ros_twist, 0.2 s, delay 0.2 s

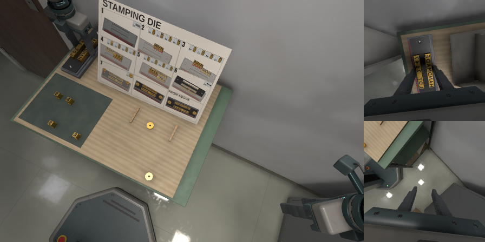R 511 -475 206, 0 1 -100, 61 -79 0, 50. L 707 372 50, 0 0 -100, 6 -100 0, 59. Base. Camera 381 -155 717, 35 7 -94, 46 -88 10

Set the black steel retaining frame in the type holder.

right_twist: {linear: {x: 0.000, y: 0.000, z: 0.000}, angular: {x: 0.00, y: 0.00, z: 0.00}}
right_gripper: {position: 0.050}
left_twist: {linear: {x: 0.001, y: 0.000, z: -0.005}, angular: {x: 0.00, y: 0.00, z: 0.00}}
left_gripper: {position: 0.069}
cmd_vel: {linear: {x: 0.000, y: 0.000}, angular: {z: 0.00}}
